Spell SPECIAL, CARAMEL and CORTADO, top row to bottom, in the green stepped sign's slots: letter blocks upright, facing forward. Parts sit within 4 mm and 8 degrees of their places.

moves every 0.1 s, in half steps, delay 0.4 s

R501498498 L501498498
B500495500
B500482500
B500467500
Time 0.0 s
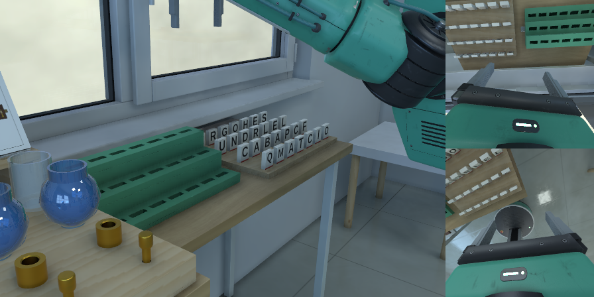C518 R586528561500600501577500564110e673486591 L485515518500600500423500436110e481474426

B500456500
B500451500
B500453501
B500461501
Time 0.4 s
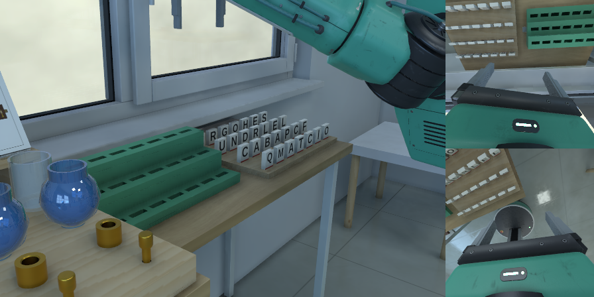C518 R591528565501600501577499564110e679486596 L489515522501600500423501436110e487474431

B500475500
hold
hold
R503498500 L499506504500516500500 B500500500
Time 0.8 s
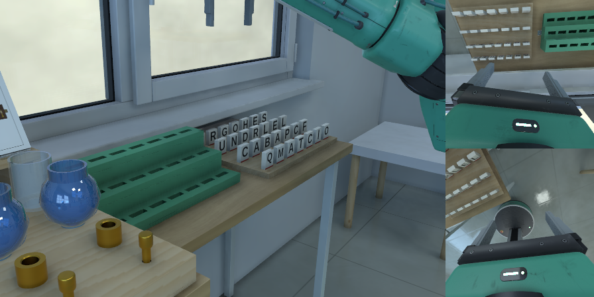C518 R608528579500600500577500564110e694486608 L507515536500600499423500436110e502474443

R520498513 L513512526500530500500
R542500531 L530522552500534500500
R553500536 L535536568500536500500
R551498535 L535544578502536501500e510512581
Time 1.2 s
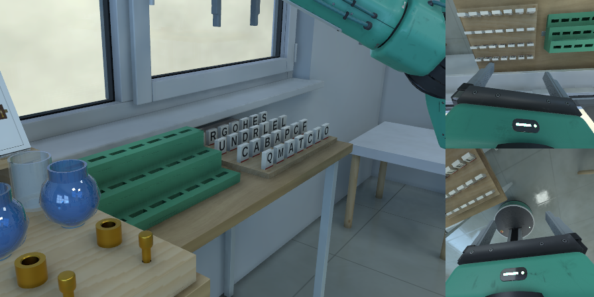C518 R609528580500600501577499564110e697486610 L507515537500600500420500440110e504474446

R544498532 L535548581502536501500e514514585
R532498520 L535550581500536500500e516522586
R520498510 L535554581500534500460e519528586
R509498505 L535556578503534500460e521530583
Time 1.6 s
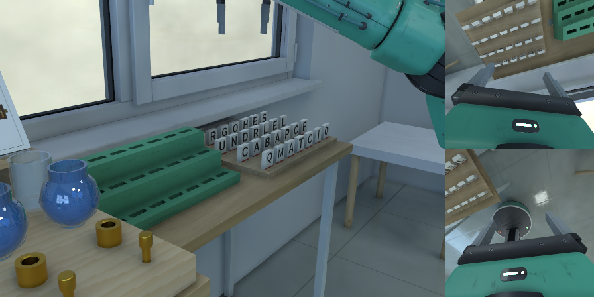C518 R619528587500600500577500564110e708490610 L514523551500600499407500464110e505477459

L535558576503536500460e524536580
L532562573502536501460e526538577
L530566572502534501460
R500498497 L529570566503534500500
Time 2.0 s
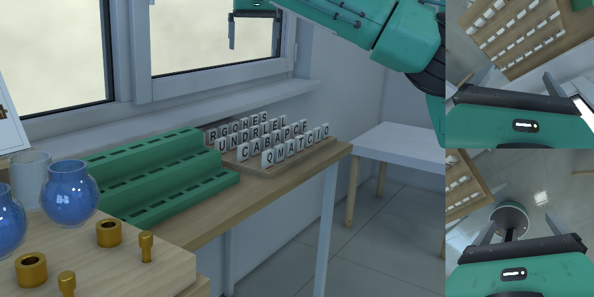C518 R624528591500600500577500564110e713491609 L522535569500600499401500490087e510482477

L527578559503536500500
L523582551502536501500e528552558
L519586543502534501500e527552549
L512584530502534501500e520552536
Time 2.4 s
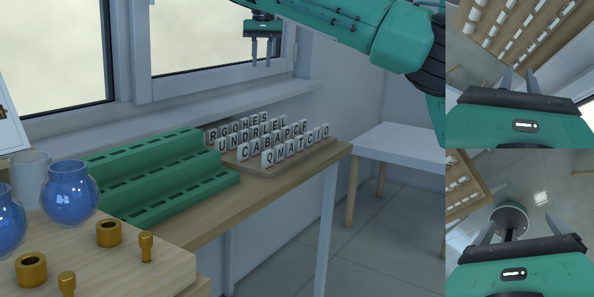C518 R624528591500600500577500564110e713491609 L530550585500600500402500517028e516491494

L504576514502536501500e510548523
L500552503503536500500e501538511
L498530499503532500500e501524508
L500512497500518500500
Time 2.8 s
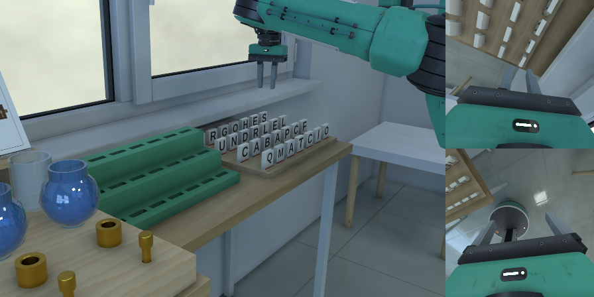C518 R624528591500600500577500564110e713491609 L534569595500600499410500543028e521502504

L501502498500506500500
hold
hold
hold
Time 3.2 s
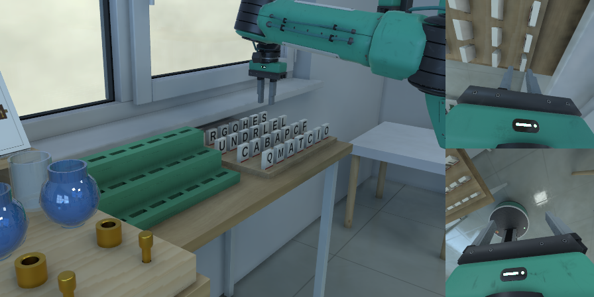C518 R624528591500600500577500564110e713491609 L534578596500600500422500562028e522507505

hold
R498496496 L499496494
R499496494 L499494494
hold
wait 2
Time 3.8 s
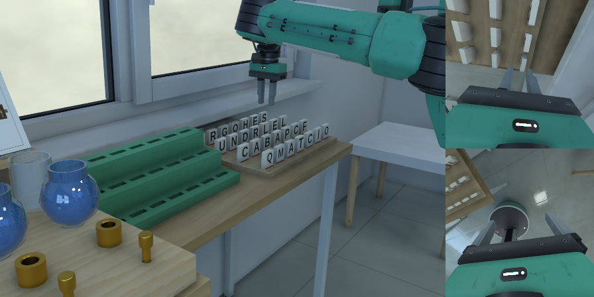C518 R624528591500600500577500564110e713491609 L534578596500600500422500562028e521507505

L494516498
L487536500500498500500
L487544500500496500500
L494542498500496500493
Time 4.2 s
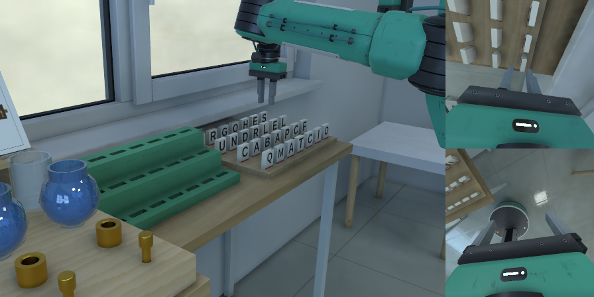C518 R624528590500600500577500564110e713491609 L534577596500600500422500562028e521507505

L498532499
L501520498
L500508497
hold
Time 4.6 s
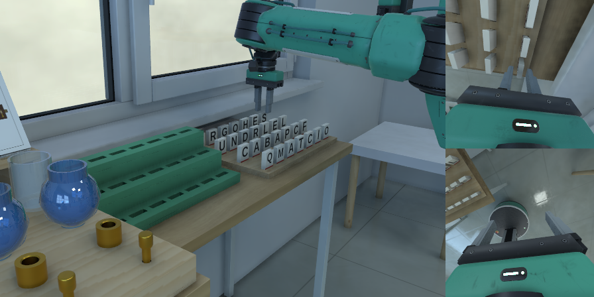C518 R624528591500600500577500564110e713491609 L532586596500600500420500561021e521513506

L500498497
L501498498502500501479
hold
hold
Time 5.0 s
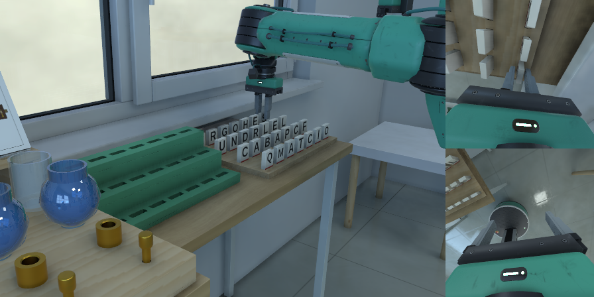C518 R624528590500600500577500564110e713491609 L532589596500600500420500560021e522514506

hold
L501496496
L501484496
L500466497e503482500
L499436494e501466498
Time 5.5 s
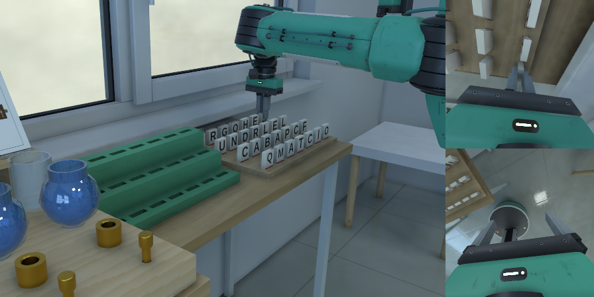C518 R624528590500600500577500564110e713491609 L532589597500600500420499560011e522514506

L496414489e498456493
L485412473e486456476
L471422452e471462457
L458446431e459470439
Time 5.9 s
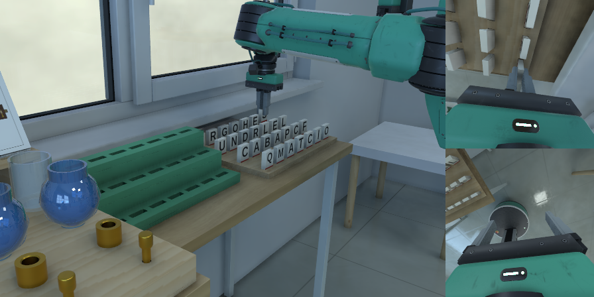C518 R624528591500600500577500564110e713491609 L532582596500600500420499560011e521510505

L446470417e451484426
L442488409e450494418
L442494406e454496413
L443494407e460500415
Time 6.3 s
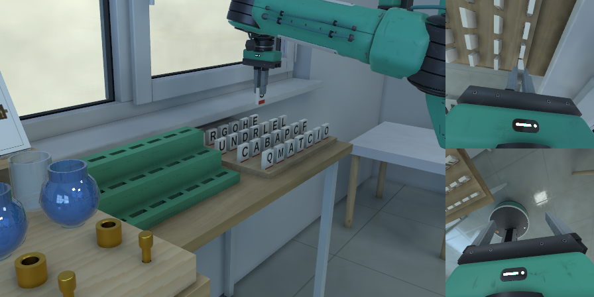C518 R624528590500600500577500564110e713491609 L526566587500600501420499560011e514500495

L442494409498502499500e467498416
L442496409
L442494409
L442494409
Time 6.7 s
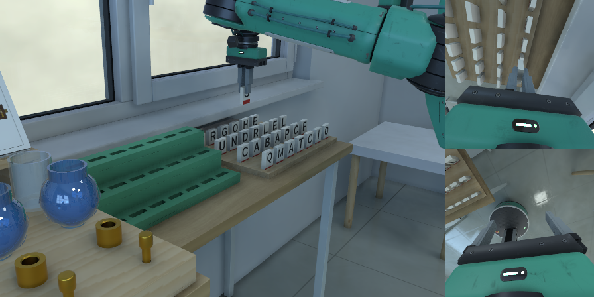C518 R624528590500600500577500564110e713491609 L513564567500600501420499560011e503498475

L442494409e484506416
R501498498 L444496410e490502419
L445494408e493506421
L445494408e497508419
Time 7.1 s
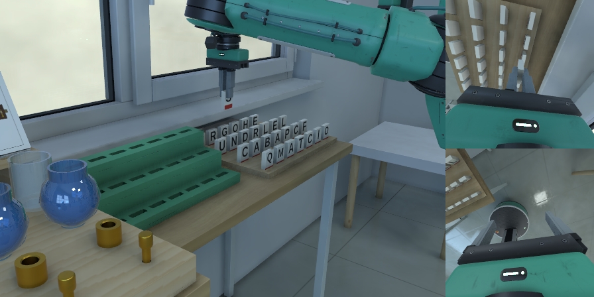C518 R624528590500600500577500564110e713491609 L499563548500600501421500561011e497499455

L442494409e501508424
L442496409
L444494410
L444494410499502502500
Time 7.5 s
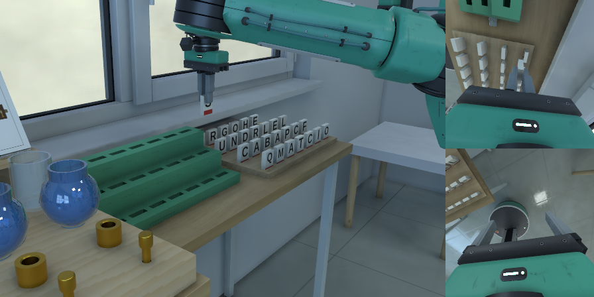C518 R624527590500600500577500564110e713491609 L486562528500600501421500561011e495500435

L444494410
L444494410e513512441
L445494408500500500500e515506446
L445494408
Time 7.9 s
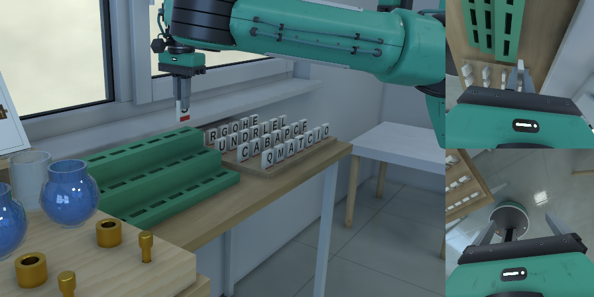C518 R624527590500600500577500564110e713491609 L473561508500600500421500562011e496504418

L445494411
L444494410
L445494411
L445494411
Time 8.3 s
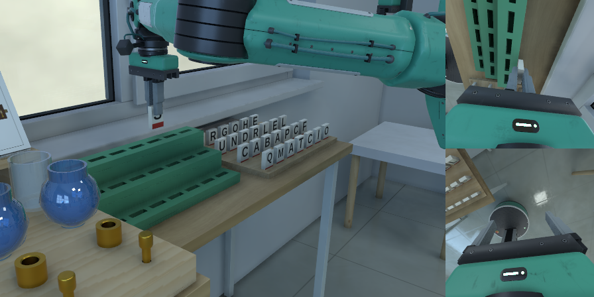C518 R624527590500600500577500564110e713491609 L460561488500600501422500562011e499506404

L444494410
L445494408e509504479
L447494412499502502500e507500485
L451496420e505502491
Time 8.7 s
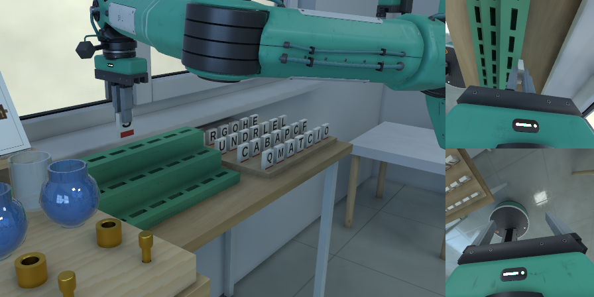C518 R624527590500600500577500564110e713491609 L447560469501600501422500562011e503510395

L459498432e504502495
L471500452
L484502472
L496502486
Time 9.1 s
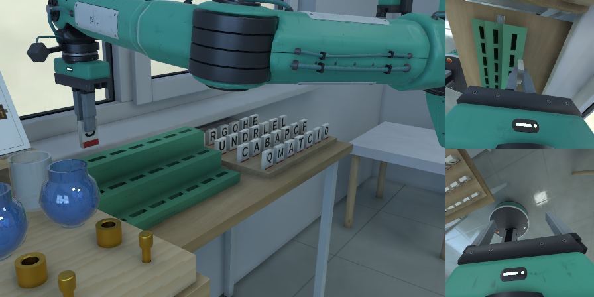C518 R624528590500600500577499564110e713491609 L434559450500600500422500563011e505511390

hold
hold
hold
hold
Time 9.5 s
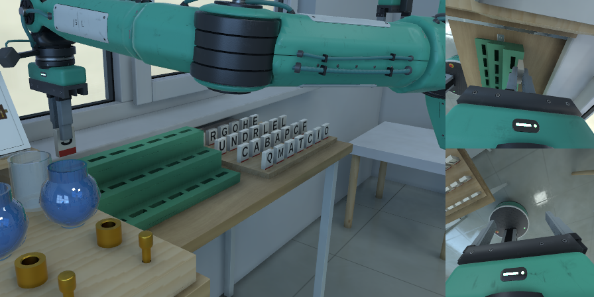C518 R624527590500600501577499564110e713491609 L429560442500600500422500563011e505512389

hold
L503496502
L505496504
L505496504
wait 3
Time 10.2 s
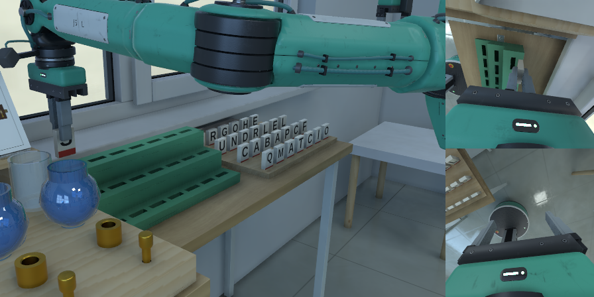C518 R624527590500600500577499564110e713491609 L429560443500600500422500563011e505511389

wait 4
L512500494500498500500
L521502489
L523504487500498500500
L519502489
L512500494500498500500
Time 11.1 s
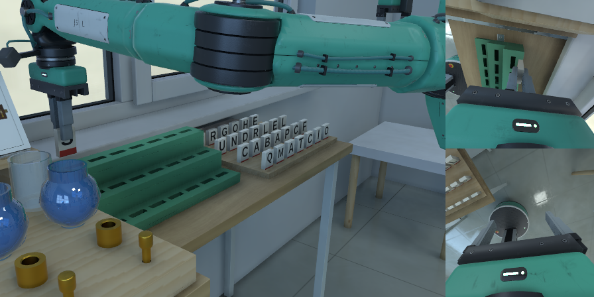C518 R624527590500600500577499564110e713491609 L430560443500600500422500563011e506512388

hold
L503498500
hold
hold
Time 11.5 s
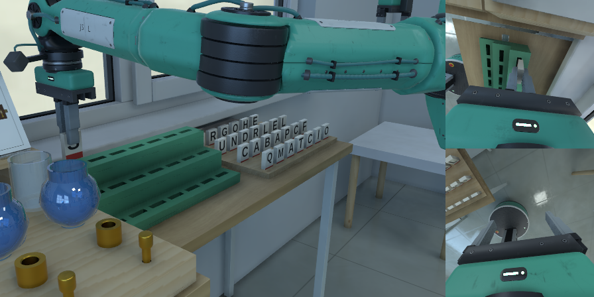C518 R624527590500600501577499564110e713491609 L433562440500600500421500561011e508514385

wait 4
L501506498
L503514500
L503520500
L503524500
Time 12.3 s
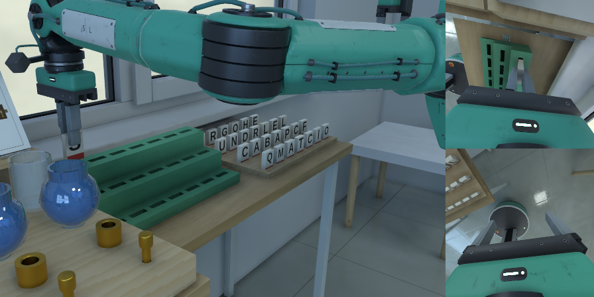C518 R624527590500600500577499564110e713491609 L434562440500600500421500561011e508514385

L503520500
L503514500
hold
hold
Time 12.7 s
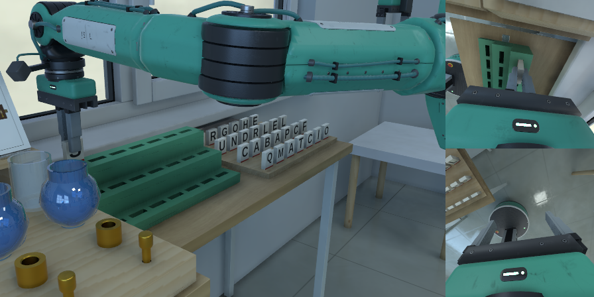C518 R624527590500600500577499564110e713491609 L434566440500600500421500561011e508514384

hold
L503500500500500500510
hold
hold
hold
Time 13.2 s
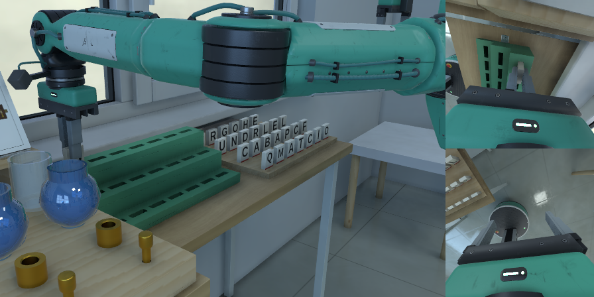C518 R624527590500600501577499564110e713491609 L434568440500600500421500561011e508515384

L503488500
L503472500
L506452505
L514428514
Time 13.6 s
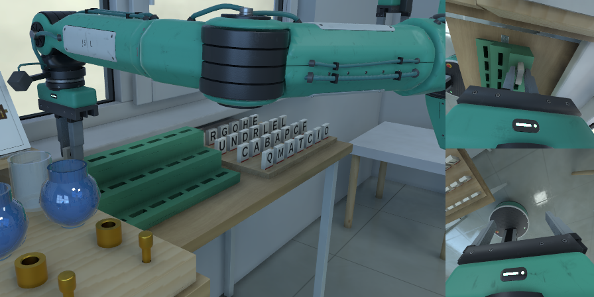C518 R624527590500600500577499564110e713491609 L434569440500600500421500561021e508515384

L531430529
L550452550
L565480566500500500507
L572502574e497492508
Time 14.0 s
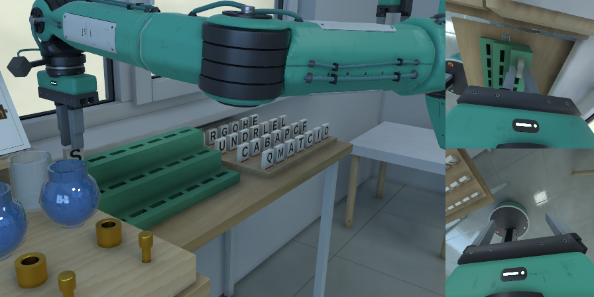C518 R624527590500600501577499564110e713491609 L435559442500600500421500561021e508514385

L576514578e494490511
L578518582
L578520579
L577518581
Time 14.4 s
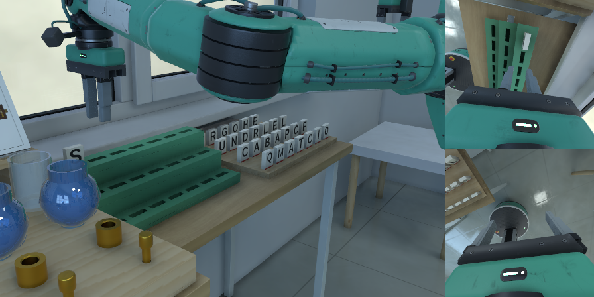C518 R624527590500600500577499564110e713491609 L448554455499600500421500561028e507513385

L577518581
L577520581
L578520579e480478545
L578518579e478476554
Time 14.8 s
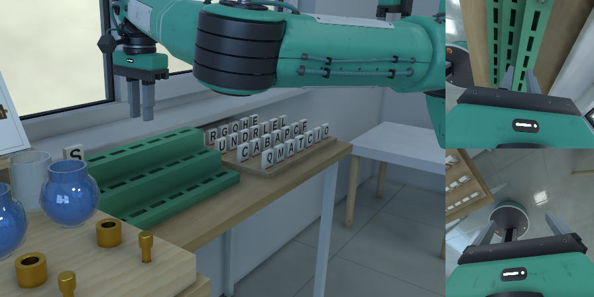C518 R624527590500600500577499564110e713491609 L465558472499600500421499561028e505511389

L575516579
L577518581
L576518578
L576518578e480484581
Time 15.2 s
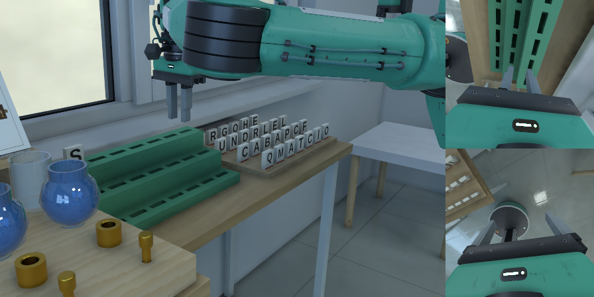C518 R624527590500600501577499564110e713491609 L482563490499600500421499561028e501507399

L577518581e482482588
L577518581e485484593
L576518578
L575516577
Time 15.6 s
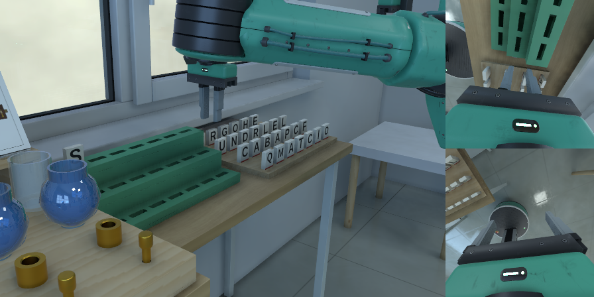C518 R624527590500600501577499564110e713491609 L498567507500600500421500561028e496504415

L576518578
L575518579e504496602
L575518579501498498500e512496608
L576518578e515502604
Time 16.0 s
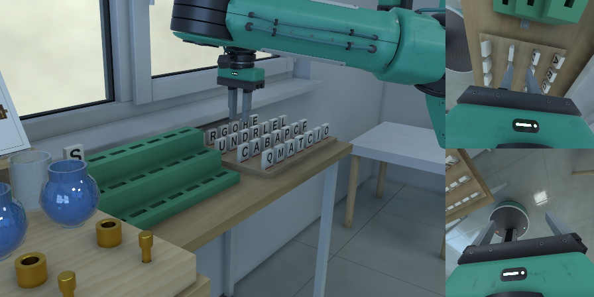C518 R624527590500600500577499564110e713491609 L515571524500600500421500561028e495502435

L572518574e521506600
L563518565e524508590
L550516550
L532512530
